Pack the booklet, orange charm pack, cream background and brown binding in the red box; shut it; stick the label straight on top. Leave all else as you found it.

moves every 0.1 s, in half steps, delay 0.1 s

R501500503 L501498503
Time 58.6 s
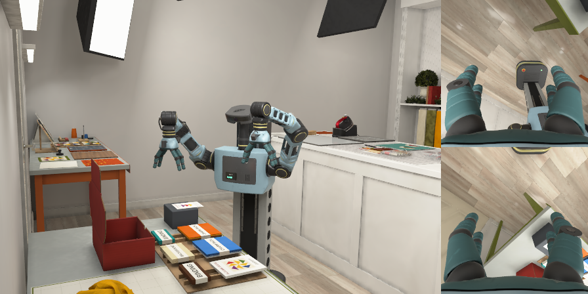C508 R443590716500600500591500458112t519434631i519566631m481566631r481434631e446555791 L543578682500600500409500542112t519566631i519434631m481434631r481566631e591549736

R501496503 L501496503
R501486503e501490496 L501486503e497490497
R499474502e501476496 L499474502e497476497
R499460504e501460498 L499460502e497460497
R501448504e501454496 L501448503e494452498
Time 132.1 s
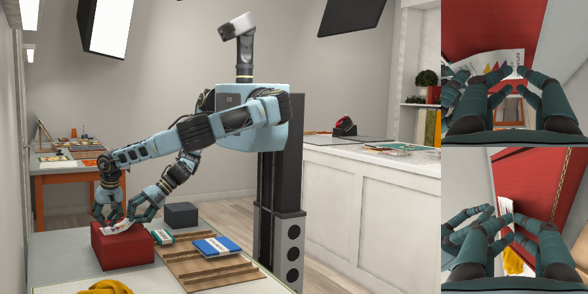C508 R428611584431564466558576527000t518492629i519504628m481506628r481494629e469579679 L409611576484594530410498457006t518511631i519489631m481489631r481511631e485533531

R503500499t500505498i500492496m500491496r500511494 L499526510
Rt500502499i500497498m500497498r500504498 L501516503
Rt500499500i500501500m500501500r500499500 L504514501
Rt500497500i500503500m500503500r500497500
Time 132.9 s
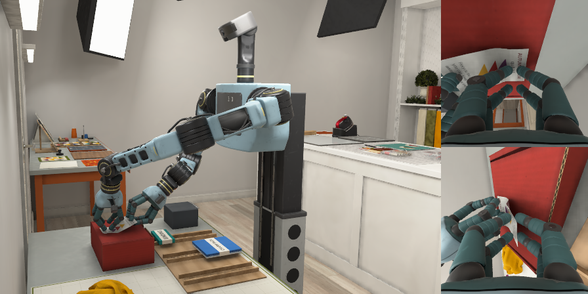C508 R428611584431564466558576527007t518487629i519510629m481511629r481489629e469578679 L409613577483594529410497457005t518511630i519490630m481489631r481511631e484534534

R506498502t500493502i500510502m500512502r500491502 Lt501500501
R508498502m500512501
R510498503i500505501m500510501r500496501 Li500498502
R510496503t500498500 Lt501501501
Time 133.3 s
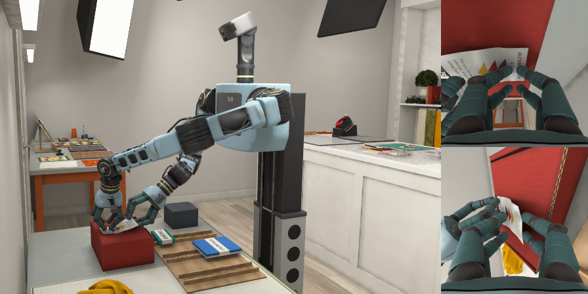C508 R429611584431564466558577527023t518480631i519519631m481522631r481481631e469578679 L409613577483594529410497457005t518510631i519489631m481489631r481511631e484534534

R511496504
R513496504r500499500
R513496504m500504500
R515496505m500503500
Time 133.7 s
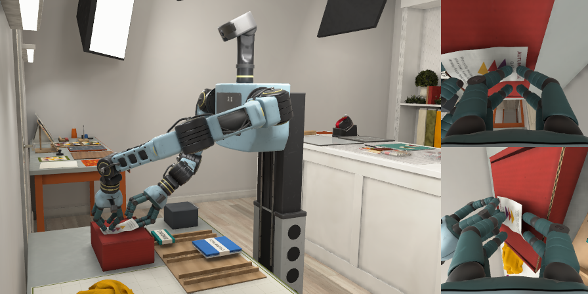C508 R430611584431564466558577527026t518479631i519521631m481525631r481479631e469579679 L409613577483594529410497457005t519510631i519489631m481489631r481511631e484534534

R511496506m500498500 Li500498502
Rm500496500 Lt501502501
Rm500495500
Li500497502
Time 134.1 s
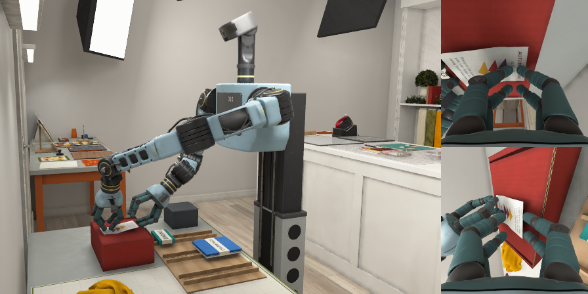C508 R432610585431564466558576527026t518479631i519521631m481523631r481479631e470579680 L409613577483594529410497457005t519511631i519490631m481489631r481511631e484534534

hold
hold
Li500496502
hold
R498500499
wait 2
Li500495502
hold
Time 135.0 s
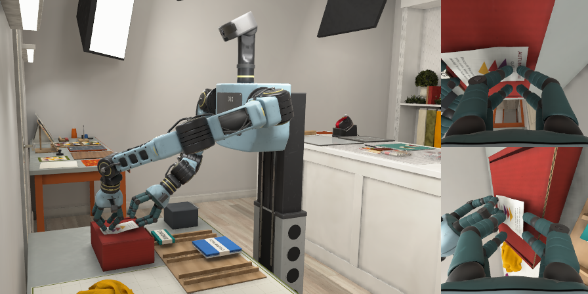C508 R431610585432564466558576527026t518479631i519521631m481521631r481479631e470579680 L409613577483594529410497457005t519511631i519490631m481489631r481511631e484534534

hold
R525492514
R546482532t500494500i500506500m500506500r500494500 L504510501t501508501i500489502m500494500r500506500
R538468563t500482500i500518500m500518500r500482500 L511494504t501511501i500486502m500492500r500507500
R511458590t500474500i500527500m500526500r500474500 L524476510t501512501i500484502m500493500
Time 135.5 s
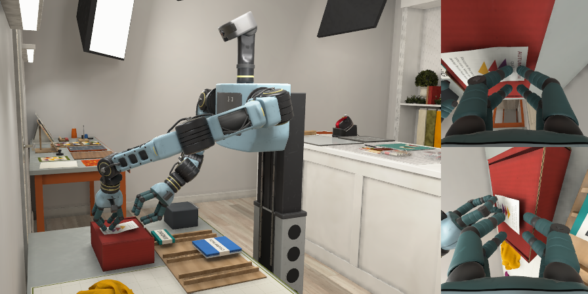C508 R437607590432565466558576527037t518473631i519526631m481526632r481474631e471578685 L409613578483594529410497457012t519514631i519486631m481486631r481515631e484534533

R480454605r500478500e490460602 L551474523t500510501i500486501
R460452609i500514500 L578482538t499501500i500498500
R441456603 L574504539t499497499i500505499
R425460593 L551522529t499495499i500507499e508504490
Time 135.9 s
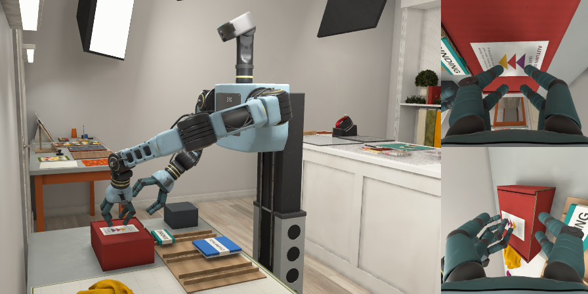C508 R431599608432565466559576527079t518452631i519547631m481547631r481453631e468569704 L419610583482594529410496457029t519521632i519477632m481482631r481518631e487531526

R413464585 L522530516e501510504
R409468579 L509528505e497512510
R422472565 L504518501e501508504
R441478550m500501500
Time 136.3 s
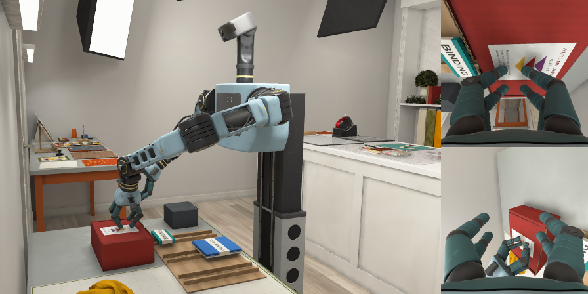C508 R415594623432565466559576527080t518452631i519548631m481547631r481453631e462553717 L422614585483594529410497457021t518518631i519482631m481482631r481518631e487531526

R466488527
R484494511 Lt501499500
hold
hold
